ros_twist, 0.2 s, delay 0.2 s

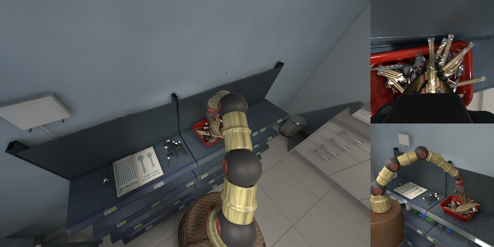R 762 -215 107, 19 -19 -96, 22 -95 24, 12. Base. Camera 59 173 957, 65 -13 -75, -20 -98 0

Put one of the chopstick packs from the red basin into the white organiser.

twist: {linear: {x: -0.012, y: 0.008, z: 0.183}, angular: {x: 0.36, y: 0.38, z: 0.01}}
gripper: {position: 0.000}
cmd_vel: {linear: {x: 0.000, y: 0.000}, angular: {z: 0.00}}
